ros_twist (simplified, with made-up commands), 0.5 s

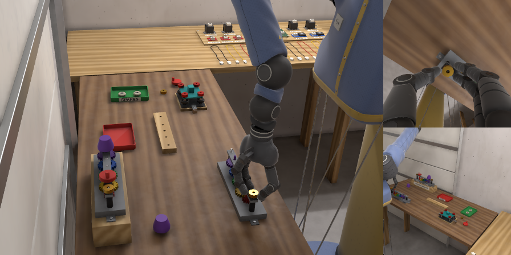R 501 287 95, 1 -1 -100, 58 -81 1, 29, tips 0 -26 176, 15 25 178, -15 25 178. Base. Camera 884 1310 915, -17 -85 -50, -98 18 2

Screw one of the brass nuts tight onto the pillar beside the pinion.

twist: {linear: {x: -0.001, y: -0.004, z: 0.000}, angular: {x: -0.01, y: 0.01, z: 1.58}}
gripper: {position: 0.029}
thumb: {thumb_x: 0.000, thumb_y: 0.000, thumb_z: 0.000}
index: {index_x: 0.000, index_y: 0.000, index_z: 0.000}
middle: {middle_x: 0.000, middle_y: 0.000, middle_z: 0.000}
cmd_vel: {linear: {x: 0.000, y: 0.000}, angular: {z: 0.000}}
